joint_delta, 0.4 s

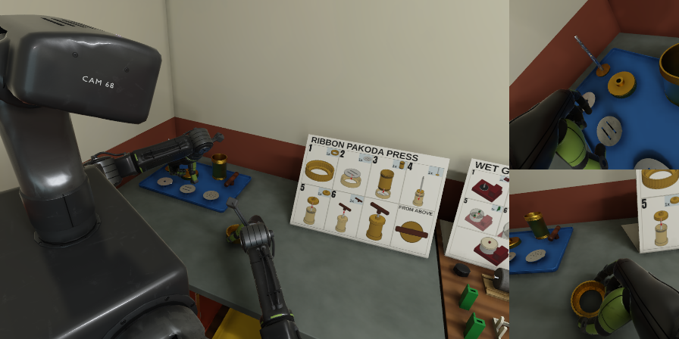R joints 37 0 -58 87 20 -54 71, 466 207 19, -10 66 -74, 99 15 0, 42, tips 15 8 125, 15 86 125, 6 45 63, -10 42 56, -22 41 51. L joints 42 54 -34 87 26 -114 104, 469 509 58, 1 0 -100, 14 -99 0, 35, tips 15 -12 112, 15 -81 113, 6 -44 75, -10 -40 66, -21 -39 59. Torso joints 429. Base. Camera -16 -346 669, 60 62 -50, 74 -67 5

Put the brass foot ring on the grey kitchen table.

R500501500501501500500485t500516499i501484499m500500500r500500500l500500500 L489489495472490516502501t500500500i500500500m500500500r500500500l500500500 B500500500
